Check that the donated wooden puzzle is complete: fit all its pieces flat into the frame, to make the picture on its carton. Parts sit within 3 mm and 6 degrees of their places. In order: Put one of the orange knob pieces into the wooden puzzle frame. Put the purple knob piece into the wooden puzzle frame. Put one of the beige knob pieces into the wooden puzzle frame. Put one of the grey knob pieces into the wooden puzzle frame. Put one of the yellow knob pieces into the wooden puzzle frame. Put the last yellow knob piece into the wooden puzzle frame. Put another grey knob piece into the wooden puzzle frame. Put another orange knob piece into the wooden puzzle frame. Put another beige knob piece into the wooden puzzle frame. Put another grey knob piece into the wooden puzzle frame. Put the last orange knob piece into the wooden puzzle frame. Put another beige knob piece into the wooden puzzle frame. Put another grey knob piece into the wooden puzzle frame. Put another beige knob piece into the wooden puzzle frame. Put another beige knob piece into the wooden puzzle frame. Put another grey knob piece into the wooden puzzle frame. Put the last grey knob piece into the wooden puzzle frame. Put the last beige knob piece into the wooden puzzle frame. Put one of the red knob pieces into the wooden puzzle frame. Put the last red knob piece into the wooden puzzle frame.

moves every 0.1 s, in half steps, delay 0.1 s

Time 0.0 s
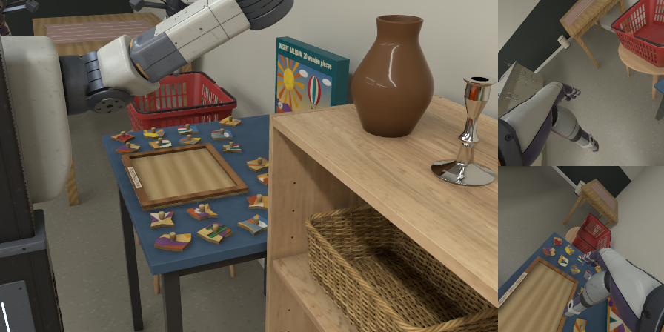C525 R450584583500600500463500593096t515488623i521606624m504606625r487607622l472604602e504529491 L335592612500600500537500407096t515512623i521394624m504394625r487393622l472396602e287573535

hold
R496492493 L493506490
R491478482 L484518475
R480452465e505512478 L465536446
R469426446e506520472 L445556416
R461408432e512528478 L436564401
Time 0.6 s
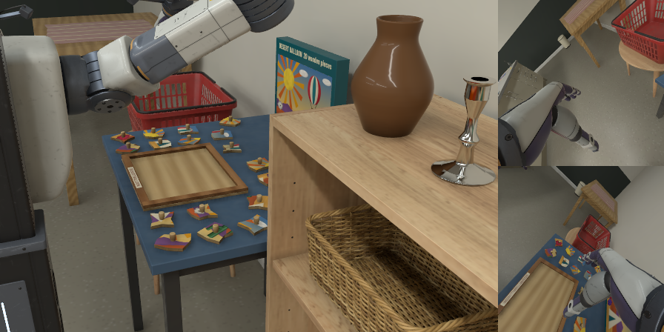C525 R448578579500600500463500593096t515488623i521606624m504606625r487607622l472604602e504529489 L331596605500600500537500407096t515512623i521394624m504394625r487393622l472396602e283576532

R459402426e505518482 L434566399
R459404429e507516500 L446554418
R465412435e502504503 L465540442
R471428448e497494502 L481522472
R481450464 L492508488
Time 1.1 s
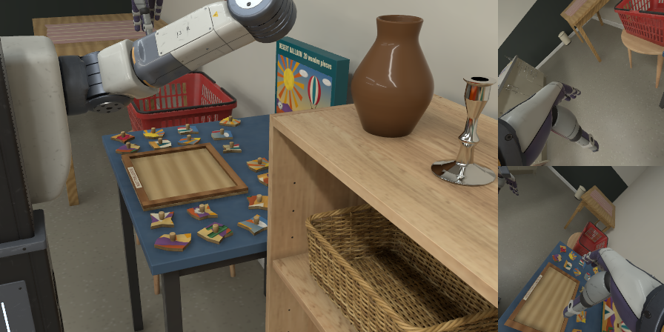C525 R439556562500600501463499593096t515488623i521606624m504606625r487607622l472604602e506534486 L319609586500600501537500407096t515512623i521394624m504394625r487393622l472396602e265586516

R489472479
R495488492
hold
hold
hold
B500500496
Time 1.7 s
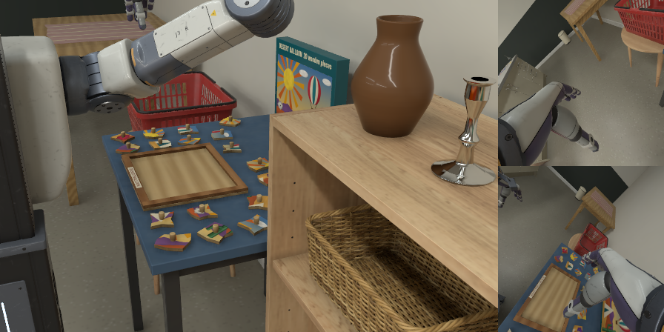C525 R437551559500600500463500593096t515488623i521606624m504606625r487607622l472604602e505532485 L318609585500600500537500407096t515512623i521394624m504394625r487393622l472396602e264587515

B500500490
B500500482
B500500475
B500500468
B500500462
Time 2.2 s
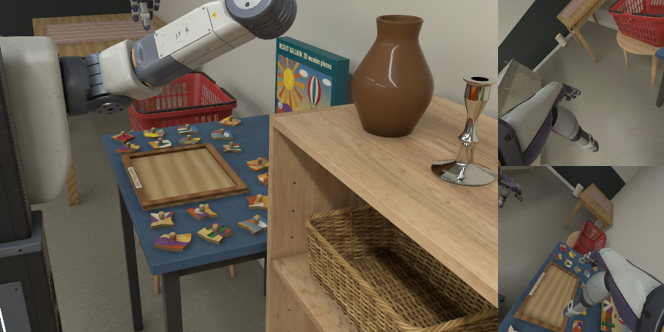C525 R441551556500600500467500595096t515488623i521606624m504606625r487607622l472604602e506532479 L324609588500600500532500405096t515512623i521394624m504394625r487393622l472396602e266587520

B500500455
B500500448
B500500443
B500500437
B500500433
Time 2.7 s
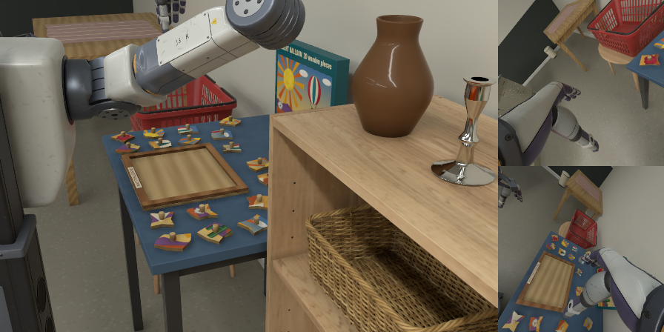C525 R456551546500600500484500599096t515488623i521606624m504606625r487607622l472604602e507532459 L346609597500600500516500401096t515512623i521394624m504394625r487393622l472396602e277587539

B500500427
B500500423
B500500419
B500500417
B500500416
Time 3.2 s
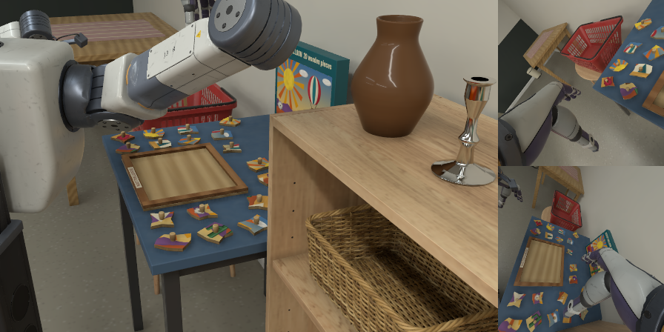C525 R475551524500600500510500599096t515488623i521606624m504606625r487607622l472604602e501532427 L382609602500600500490500401096t515512623i521394624m504394625r487393622l472396602e301587565

L500500500 B500500413
B500500412
B500500412
B500500411
B500500411
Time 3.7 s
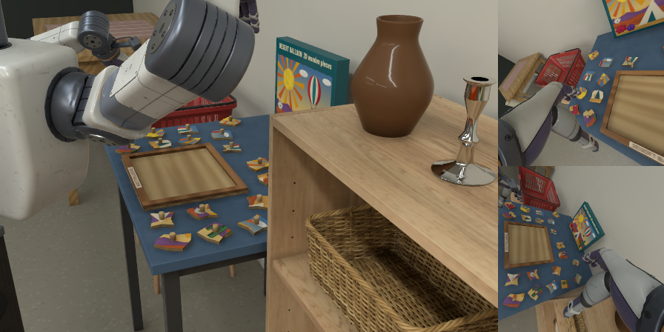C525 R489551494500600500540500592096t515488623i521606624m504606625r487607622l472604602e485532394 L425609597500600500460500408096t515512623i521394624m504394625r487393622l472396602e336587586

B500500413
B500500415
B500500415
B500500419
B500500423
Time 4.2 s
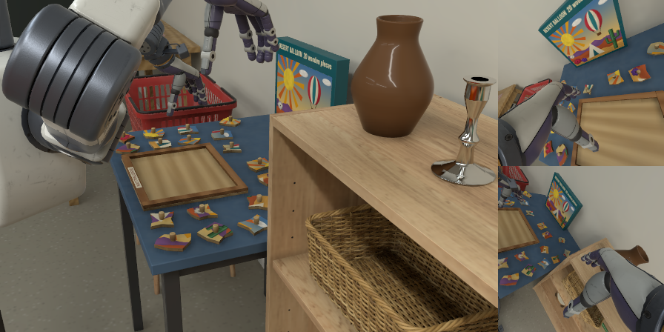C525 R493551460500600500566500575096t515488623i521606624m504606625r487607622l472604602e458532366 L464609578500600500434500425096t515512623i521394624m504394625r487393622l472396602e376587595

B500500428
B500500431
B500500436
B500500441
B500500447
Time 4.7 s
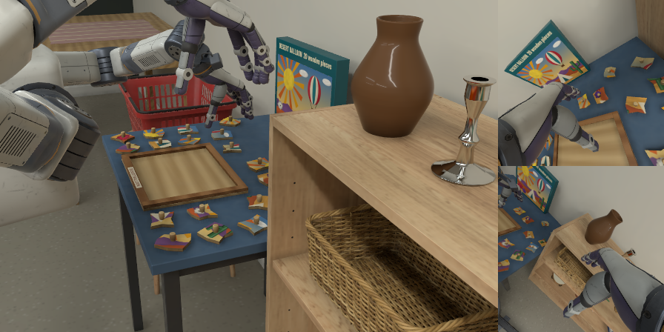C525 R489551433500600500583500555096t515488623i521606624m504606625r487607622l472604602e431532351 L490609554500600500417500445096t515512623i521394624m504394625r487393622l472396602e410587593

B500500453
B500500461
B500500467
B500500473
B500500480
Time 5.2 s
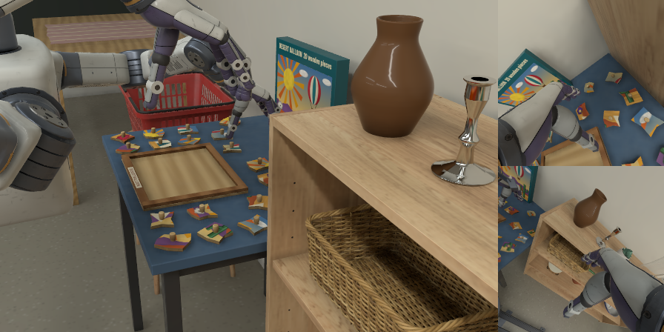C525 R483551416500600500591500541096t515488623i521606624m504606625r487607622l472604602e412532345 L503609536500600500409500459096t515512623i521394624m504394625r487393622l472396602e430587587

B500500488
hold
hold
hold
Lm500501500
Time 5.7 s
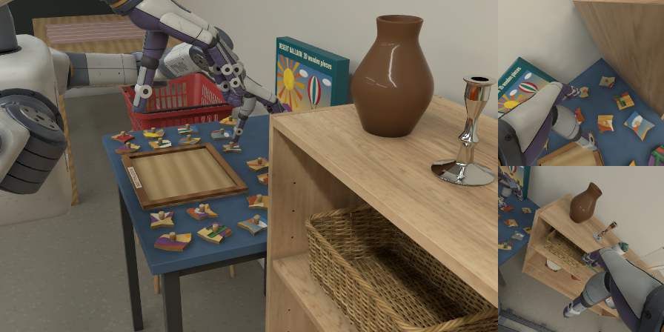C525 R481551413500600500593500538096t515488623i521606624m504606625r487607622l472604602e407532344 L506609531500600500407500462096t515512623i521394624m504394625r487393622l472396602e435587585

Li498500500m500515500r500508501l500501501
Li496500500m500547485r500538496l502520507
Li495500500m501554465r502562471l505552498
Lm502539454r502551451l507561471
Li498500500m502515466r503523453l505538452
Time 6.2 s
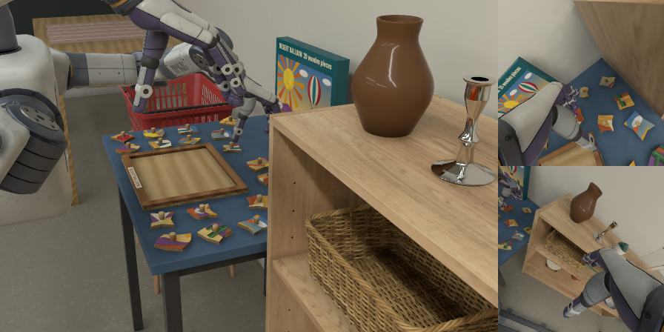C525 R481551413500600500593500538096t515488623i521606624m504606625r487607622l472604602e408532344 L506609531500600500407500462079t515512623i517394624m504441608r487437614l474423609e435587585

Ll502511465
Ll500499484
Lr500500498l501501497
L500500500500508500500t500489501i500511501r500500499l500500497
L500500500500524500500i500511502
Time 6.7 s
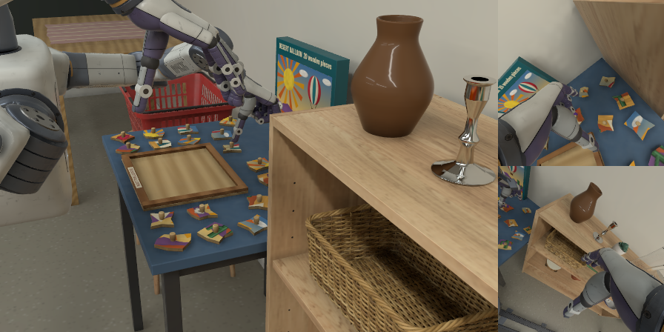C525 R481551413500600500593500538096t515488623i521606624m504606625r487607622l472604602e408532344 L506609531500600500407500462072t515512623i515394624m506456574r490460567l479462561e435587585

L502504499500552500500t500486501i500514501l500499499
L504510495500582500500t500488500i500512500
L509520492500602500500t500487500i500511500
L516530487498612501500t500488500i500511500
L525542479497610499500t500489500i500512500
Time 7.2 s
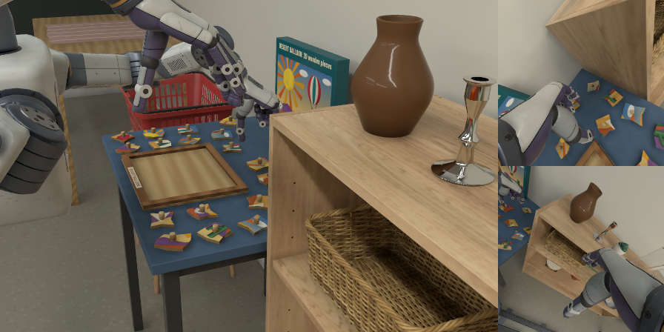C525 R481551413500600500593500538096t515488623i521606624m504606625r487607622l472604602e408532344 L507611530499600501400499509041t515492624i515416626m506456574r490460566l479461560e429589590

L532556472497606499500t500490500i500512500
L538572463499586498500t500491500i500506500
L545584459499562498500t500492500i500506500
L549596454499536498500t501493499i501511498m500500499r500500499l500500499
L554600451t500497500i500503500m500501500r499500500l501500500
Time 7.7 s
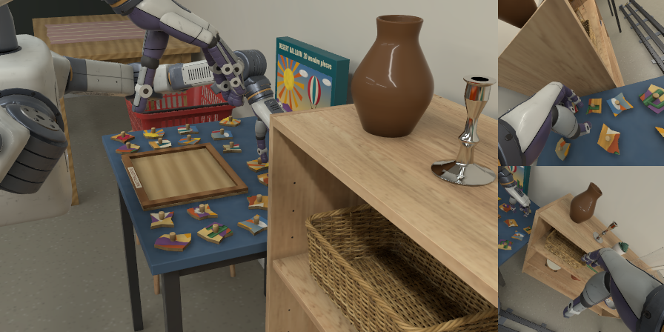C525 R481551413500600500593500538096t515488623i521606624m504606625r487607622l472604602e408532344 L515625524500600500434499575018t515476625i515430626m506456574r490460566l479461560e433596584

L549594454t500490498i501510498m500500499r500500499l500500499e535530448
L536570464t499501500i499497500m500500501r500500501l500500501e526522459
L521540481r500500501
L509516492i499494501r500500501
hold
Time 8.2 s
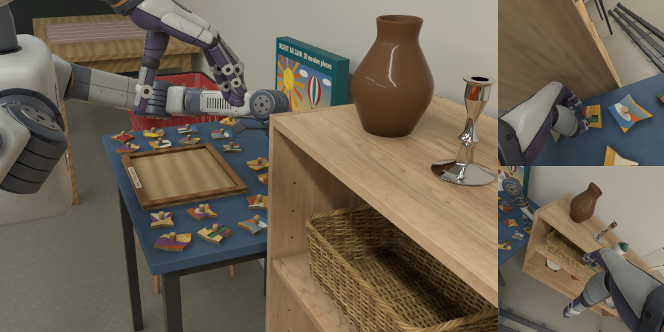C525 R481551413500600500593500538096t515488623i521606624m504606625r487607622l472604602e407531344 L524644515500600500440500580011t515472624i515435625m507456575r490460567l479461560e440603573

L500500500500500500500r500500499l500500499
hold
L500502500t500495500i500504500
L500516500
L501530502i500505500
L501532502t500496500i500505500
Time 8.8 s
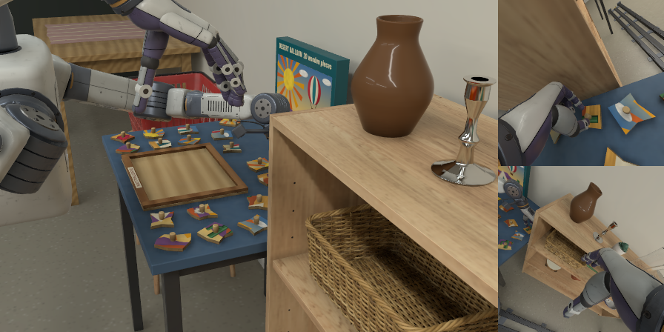C525 R481551413500600500593500538096t515488623i521606624m504606625r487607622l472604602e408532344 L525646514500600500440500580008t515470624i515436625m507456575r490460566l478461559e441603573

L501522502i500505500
L500510500t500497500i500505500
Lt500496500i500505500
Lt501500500i500502499
Lt501495499i501506498m500500498r500500499l501500499
Lt501492497i501509496m500500497r500500497l501500497
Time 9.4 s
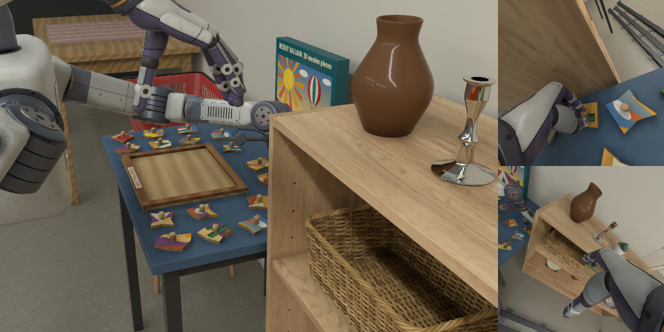C525 R481551413500600500593500538096t515488623i521606624m504606625r487607622l472604602e408531344 L525649515500600500440500580002t515467625i516442626m507456575r490460566l478461559e440606572

L500498500m500500497
L500488500t500491497i501509497m500500497r500500497l501500497
L497474502i501508498m500500497r500500497
L483458506t501491498m500500497r500500497l501499498
L459448515m500500497r500500497l500500498
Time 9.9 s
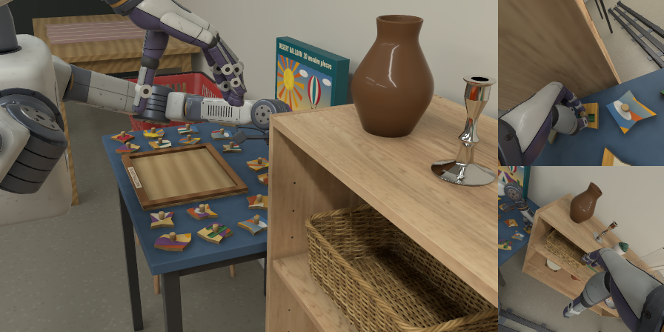C525 R481551413500600500593500538096t515488623i521606624m504606625r487607622l472604602e408532344 L525648515500600500440500580001t514466624i516443625m507456570r490460562l479461555e440605572

L424448526
L394456538m500500497r500499497l500499498
L374472544e403490585
L370488546498496501500m500500497
L368500546499492503500m500500497r499499499l500499499
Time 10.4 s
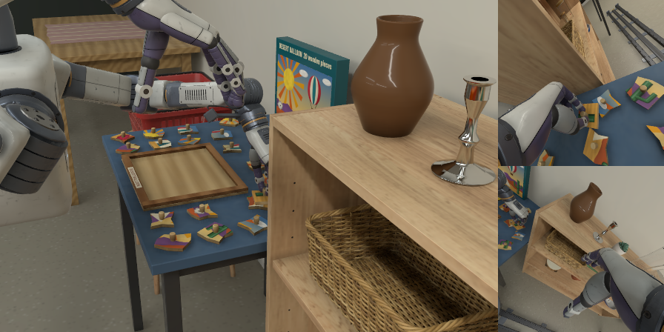C525 R481551413500600500593500538096t515488623i521606624m504606625r487607622l472604602e408532344 L507637521501600500440500580001t515466624i516443626m507456566r490459558l479460552e427602586

L369502545499490503500
L371500544501490502500
L370500546501488502500m500499499r500498499l500499499
L370500546498488501500
L372502545498488501500
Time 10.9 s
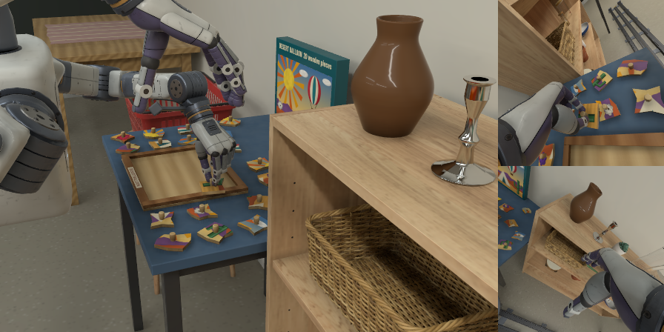C525 R481551413500600500593500538096t515488623i521606624m504606625r487607622l472604602e408532344 L476637531501600501434500575001t515466624i516443626m507455563r490458556l478458551e398599601

L379508541498490501500
L391514538501490502500
L418524527
L445532519499496503500
L473532510498498501500
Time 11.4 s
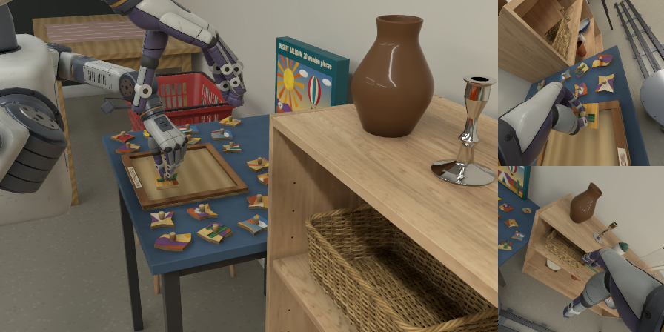C525 R480551413500600500593500538096t515488623i521606624m504606625r487607622l472604602e408532344 L449639540501600501427500569002t515466624i516443626m507455563r490457556l478458551e366585605

L491526504
hold
hold
hold
L502502499500494500500
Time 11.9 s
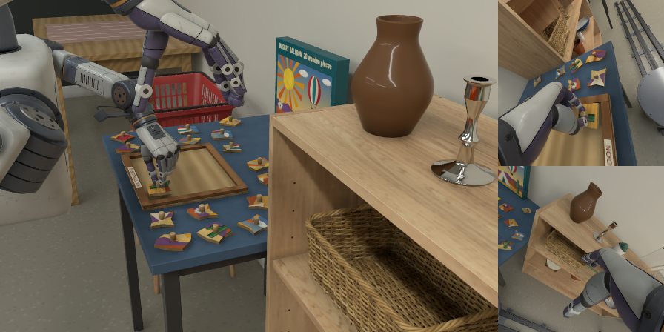C525 R481551413500600500593500538096t515488623i521606624m504606625r487607622l472604602e408531344 L446644541500600500427500568002t515466624i516443626m507455563r490457556l478458551e362583605

L502504499500488500500
L501508497
L499512498
L498514497
L498512494
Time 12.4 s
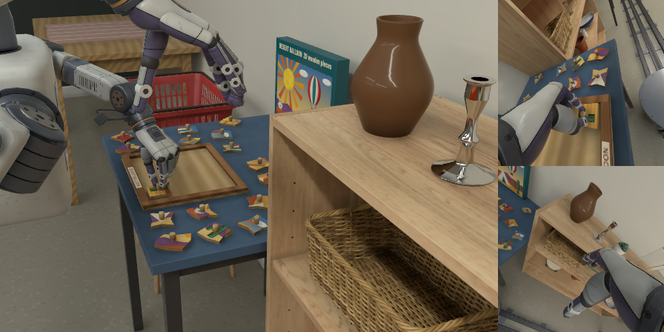C525 R481551413500600500593500538096t515488623i521606624m504606625r487607622l472604602e408531344 L446646541500600500423500564002t515466624i516443626m507455563r490457556l478458551e362584605

L498510494
L498510497
hold
hold
L500502500
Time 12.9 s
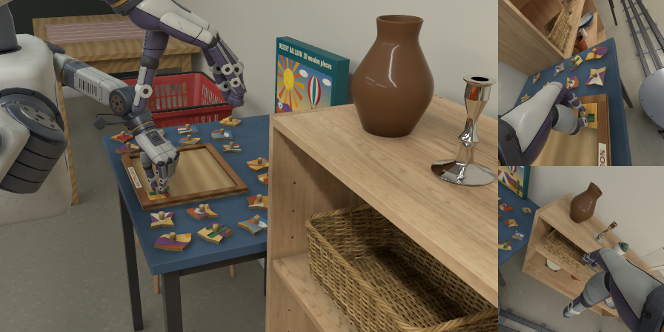C525 R481551413500600500593500538096t515488623i521606624m504606625r487607622l472604602e408531344 L445648540500600500423500564003t514466624i516442626m507455563r490457556l478458551e362585604

hold
Lt502491497
Lt501496499i500504499
L500500500t500501500i500501500
Lt500502500i500498500
Lt500504500i500496500
L500498500t500508500i499490499m500500502r500501502l500501501
Lt500506500m500503504r500503503l501503503
L500488500i499495500m500501505r500502506l500501504
L500476500t501500500m500502505r500501504l500501503
L507462493500508500500m499500507l501501505
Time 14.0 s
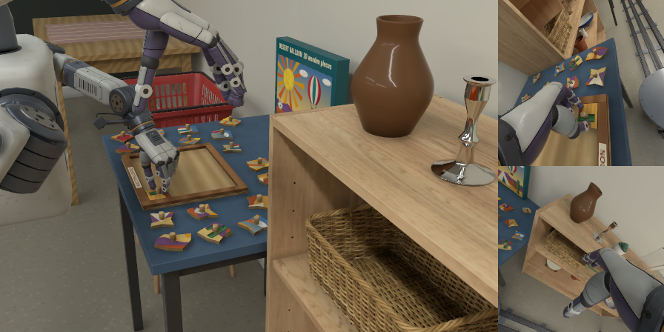C525 R481551413500600500593500538096t515488623i521606624m504606625r487607622l472604602e408531344 L445647540500600500423500564014t514474624i515432625m507457566r490460560l478460553e362585604

L519456481500524500500r500500502
L539458458500554500500r500500502l501500504
L563470432500588500500m500499502r500500502l500500502e651572494
L579482413500612500500r500500502
L585492404500620500500r500500502
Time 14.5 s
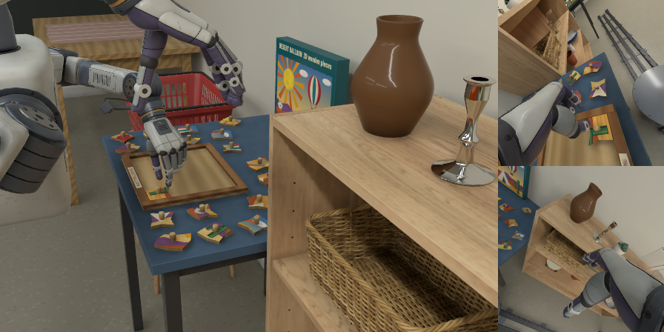C525 R480551413500600500593500538096t515488623i521606624m504606625r487607622l472604602e408531344 L452638533500600500447500585014t515474624i515432626m506457573r490460564l479461559e376591605

L586496401500622500500
L584498402500622500500
L583506403500620500500
L578524411502612499500
L565536424502592499500
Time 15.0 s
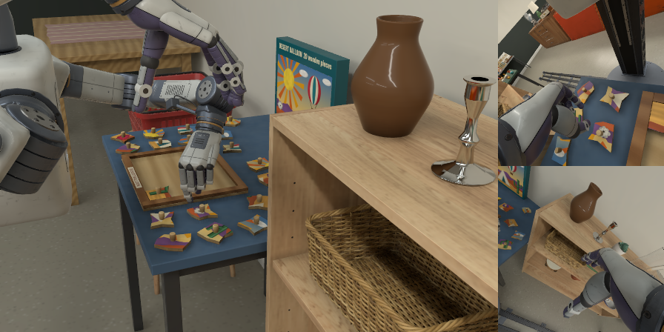C525 R481551413500600500593500538096t515488623i521606624m504606625r487607622l472604602e408531344 L472637511500600500541501591014t515474624i515432626m506456574r490460566l479461560e427603586

L544536447500566500500
L525526472500536500500e542494447
L510514489499516498500
hold
hold
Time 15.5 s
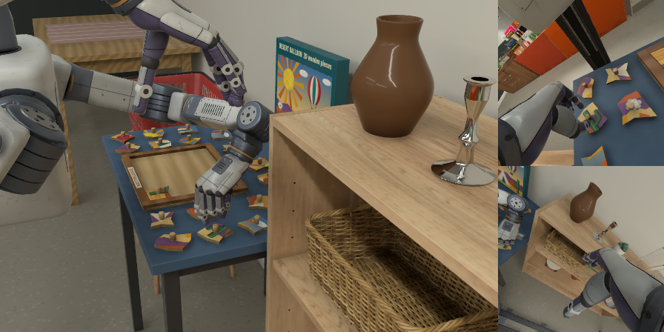C525 R481551413500600500593500538096t515488623i521606624m504606625r487607622l472604602e408531344 L482644500499600500580501560014t515474624i515432626m506456574r490460566l479461560e446603566

hold
L500516500t500495500i501506500
L501532502
L501534502t500496500i501506500
L502522499t500496500i500506500
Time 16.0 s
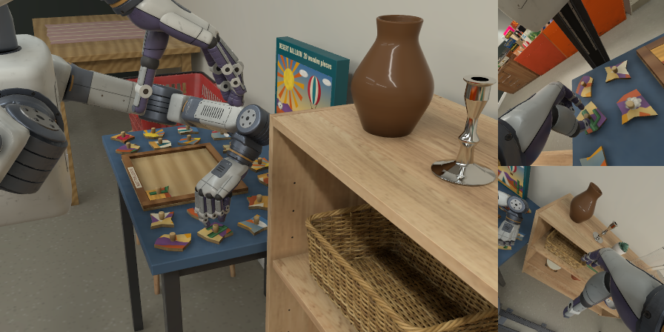C525 R481551413500600500593500538096t515488623i521606624m504606625r487607622l472604602e408532344 L482647500500600500580500560008t515470624i516436626m506456574r490460566l479461560e445604566

Lt500496500i500506500
Lt500496500i501506500
Lt500499500i501503500
Lt500495499i501506498m500500499r500500499l500500499
Lt501491497i501509496m500500497r500500497l501500497
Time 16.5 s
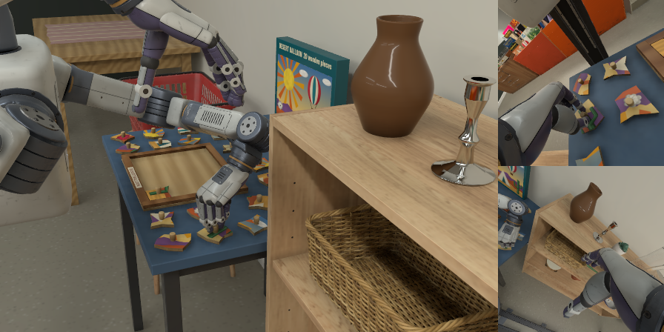C525 R481551413500600500593500538096t515488623i521606624m504606625r487607622l472604602e408532344 L482649500500600500580500560003t515467625i516442627m506456574r490460566l479461560e445605566

L501498502
L498488501t501490497i501510497m500500497r500500497l501499497
L499474503500498500500m500500497r500500497l501500497
L495460510500486500500m500500497l500500498
L490450521500468500500m500500497r500500497l500500498
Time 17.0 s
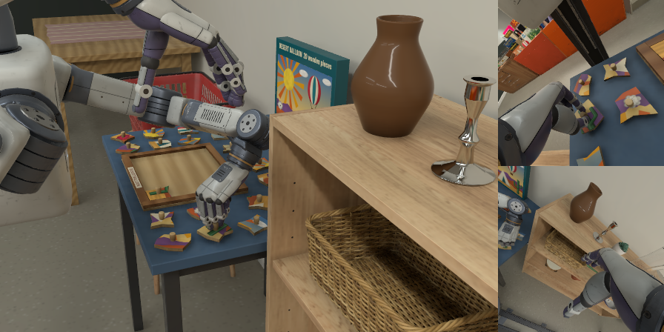C525 R481551413500600500593500538096t515488623i521606624m504606625r487607622l472604602e408532344 L482647500500600500579500561001t515466624i516443626m506456570r490460561l479461555e445604566

L481450541500438500500
L474456555500412500500m500500497r500499497l500499498e415490601
L467472567500396500500
L467488567500394500500m500500497l500499498
L467498567498394501500r499499499
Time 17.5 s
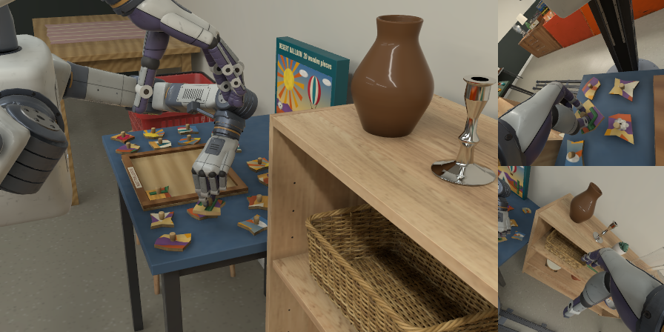C525 R481551413500600500593500538096t515488623i521606624m504606625r487607622l472604602e408532344 L477637509500600500538500592001t515466624i516444626m506456566r490459557l479460552e431602584

L469500566498396501500
L468500568500394500500m500499498r500499499l500499499
L467500567500394500500
L467500567500392500500
L467500567500394500500
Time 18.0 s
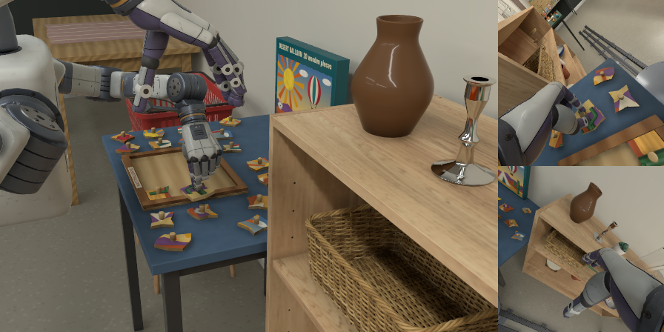C525 R481551413500600500593500538096t515488623i521606624m504606625r487607622l472604602e408532344 L470637525500600501454500589002t515466624i516444626m506455563r490458556l478458551e400599600

L469500566500394500500
L469500566500394500500
L471506562500400500500
L473514558500408500500
L481524544500430500500
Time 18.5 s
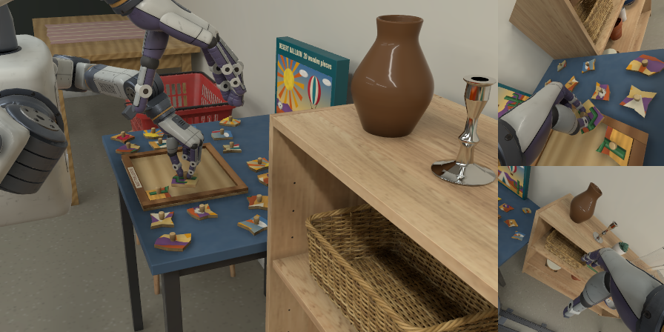C525 R481551413500600500593500538096t515488623i521606624m504606625r487607622l472604602e408532344 L462637541500600500403500524002t515466624i516444626m506455562r490458556l478458551e378594604

L488532529500454500500
L494532513501476502500
L498526504
L500514500
hold
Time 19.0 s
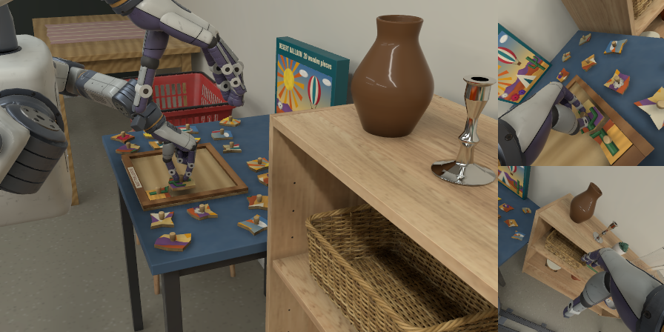C525 R481551413500600500593500538096t515488623i521606624m504606625r487607622l472604602e408532344 L459643547500600500401500488002t515466624i516444626m506455562r490458556l478458551e375596603

hold
L502502499500502500500
L502506499
L502510499500502500500
L500514500
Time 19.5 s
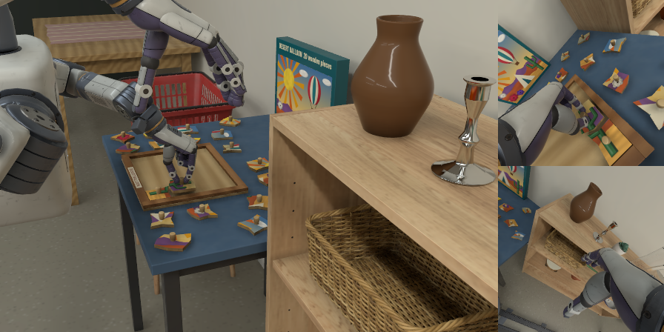C525 R481551413500600500593500538096t515488623i521606624m504606625r487607622l472604602e408532344 L459645547500600500401500489002t515466624i516444626m506455562r490458556l478458551e375597603

L498514497
L495514492
L496510493
L498510497
hold
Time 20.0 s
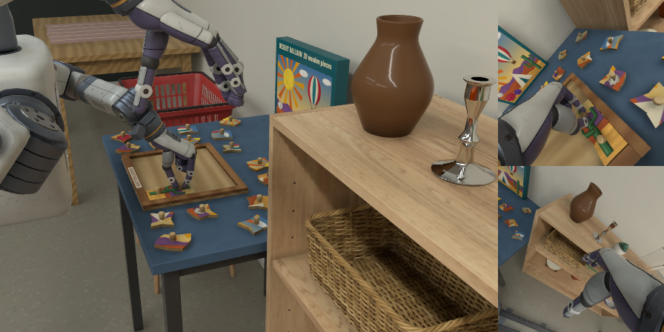C525 R481551413500600500593500538096t515488623i521606624m504606625r487607622l472604602e408532344 L459648546500600500401500489002t515466624i516444626m506455562r490458556l478458551e375599603

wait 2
L500502500t501493498i501507498r500499500
L500500500t500498499i500502499
Lt500501500i500499500r500501500
L500500500t500503500i500497500r500501500
L500498500t500505500i499495500
L500494500t500509500i499488499m500501505r500501504l500501503
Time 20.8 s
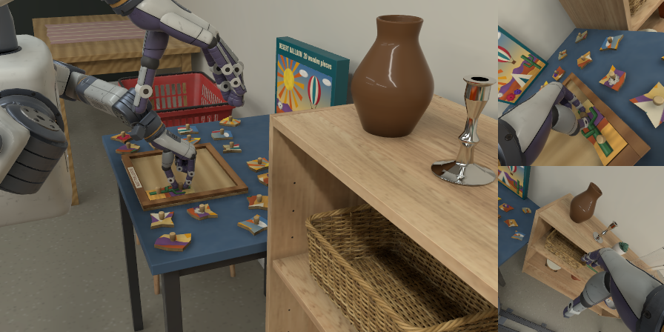C525 R481551413500600500593500538096t515488623i521606624m504606625r487607622l472604602e408532344 L459648546500600500401500489005t515468624i516442626m506455562r490458556l478458551e375599603

L500482500t500504500i499491499m500501504e503486505
L503468501500502500500i500495500m500501507r500501506l501502506
L511458498500504500500l500501503
L523454495500508500500i500501500m500499504r500501503l500500502
L552462488500516500500m500500502r500500502l500500502
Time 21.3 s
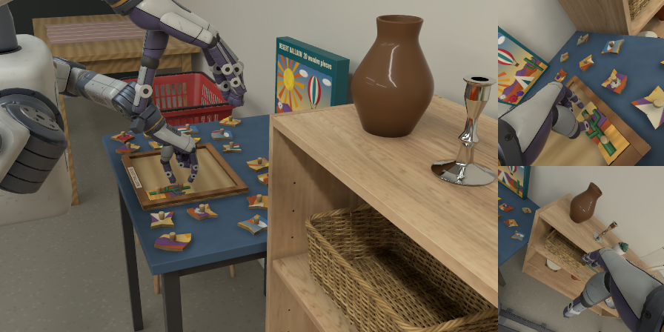C525 R481551413500600500593500538096t515488623i521606624m504606625r487607622l472604602e408531344 L459643546500600500400500490015t515474624i515431626m507457570r491460562l478461556e376596604

L582474483500524500500m500500502r500500502
L607488478500528500500m500500502r499500502l501501503
L615496475500528500500m500500502l500500502
L621500473500528500500r500500501l500500501
L625500471500528500500m500500501
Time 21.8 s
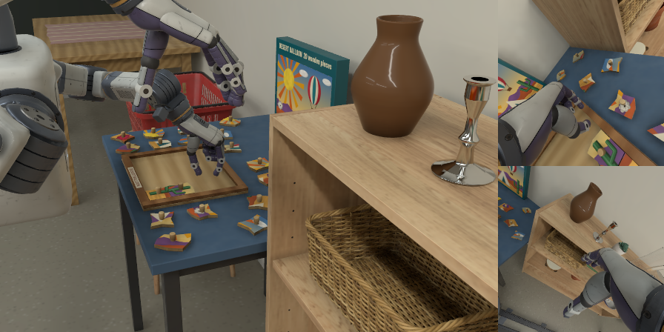C525 R481551413500600500593500538096t515488623i521606624m504606625r487607622l472604602e408531344 L478637542499600500400499508014t515474624i515432625m507456573r490460565l479461559e394601601

L631500470499528498500e610506460
L635500469499528498500
L641500470501526497500
L642500469501522497500
L646500467501516497500
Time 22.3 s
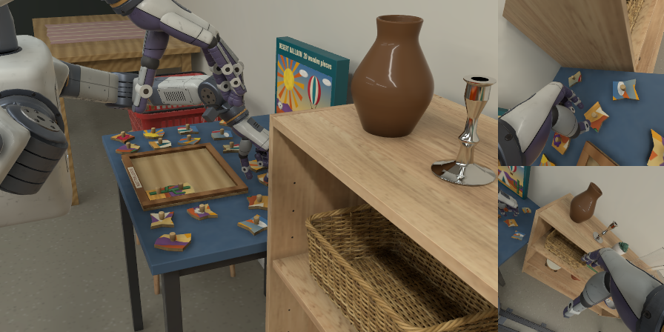C525 R481551413500600500593500538096t515488623i521606624m504606625r487607622l472604602e408532344 L509637535499600500405499531014t515474624i515432625m507456574r490460566l478461559e420603591

L646502467499510498500
L640516469
L628532474
L595540481502500499500
L563534487
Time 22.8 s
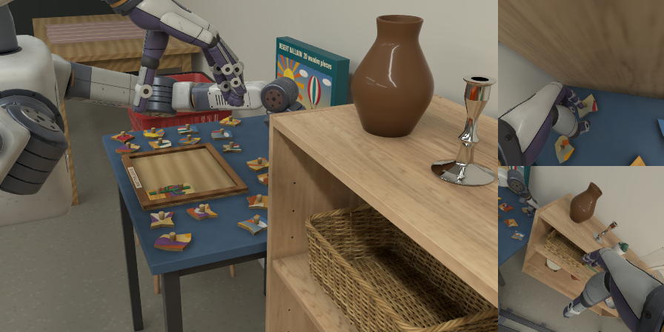C525 R481551413500600500593500538096t515488623i521606624m504606625r487607622l472604602e408532344 L542639528499600499408499539014t515474624i515432625m507456574r490460566l478461559e446600569

L530522495
hold
hold
hold
hold
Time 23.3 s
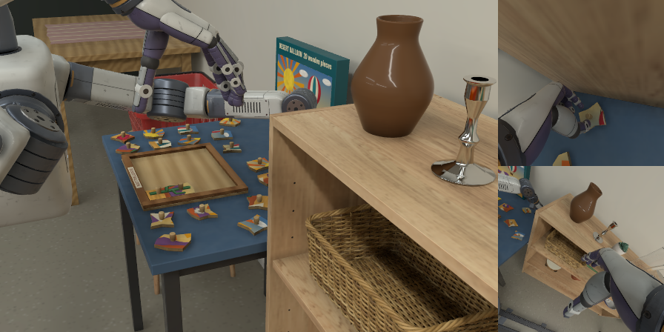C525 R481551413500600500593500538096t515488623i521606624m504606625r487607622l472604602e408532344 L551644526499600500408499539014t515474624i515432625m507456574r490460566l478461559e451599560

L500518500t500495500i500504500
L498532501
L498534501t500495500i500505500
L498522501t500496500i500505500
L500510500t500496500i501505500
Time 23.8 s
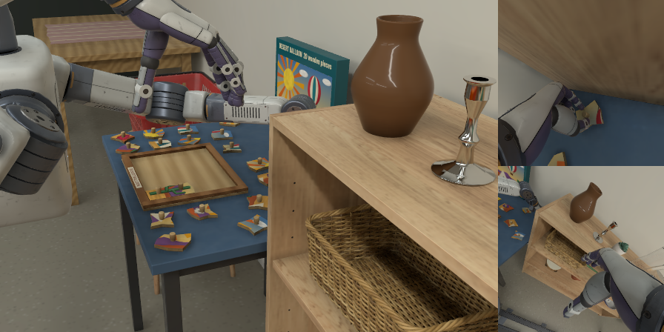C525 R481551413500600500593500538096t515488623i521606624m504606625r487607622l472604602e408532344 L551648526499600500408499539007t515469624i515436625m507456574r490460566l478461559e451601560

L500504500t500496500i501505500
Lt500496500i501505500
Lt500498499i500503499
Lt501494497i501507497m500500498r500499498l501500498
L500498500t501492497i501508497m500500497r500500497
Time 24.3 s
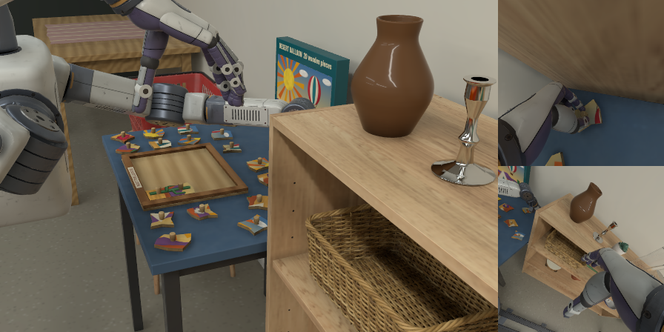C525 R481551413500600500593500538096t515488623i521606624m504606625r487607622l472604602e408532344 L551650526500600500408500539002t515466625i516441626m507456574r490460566l478461559e451602559

L500488500t500491498m500500497r500500497l501499497
L497474502m500500497r500500497
L479458509m500500497r500500497l500500498e487482535
L455450515t501492498m500500497r500500497l500500498
L416448529
